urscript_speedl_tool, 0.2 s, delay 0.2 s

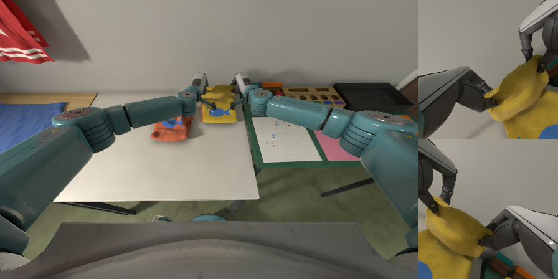R 114 423 563, -23 77 59, -6 -62 78, 2, tips 16 33 126, 21 51 126, 9 51 126. L -17 424 562, 20 77 60, -4 62 -78, 2, tips 14 -33 125, 21 -50 126, 3 -50 127. Base. Head 0 57. Camera 1347, 0 84 54, 100 0 0

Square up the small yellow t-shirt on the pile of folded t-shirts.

speedl(in_tool([-0.004, -0.074, 0.013, 0.21, -0.03, 0.01]), a=5) # right
rq_move(255) # right
set_thumb([0.000, 0.000, 0.000]) # right
set_index([0.000, 0.000, 0.000]) # right
set_middle([0.000, 0.000, 0.000]) # right
speedl(in_tool([0.002, 0.071, 0.015, -0.20, 0.03, 0.02]), a=5) # left
rq_move(255) # left
set_thumb([0.000, 0.000, 0.000]) # left
set_index([0.000, 0.000, 0.000]) # left
set_middle([0.000, 0.000, 0.000]) # left
set_base([0.000, 0.000, 0.00])
set_head([0.00, 0.00])
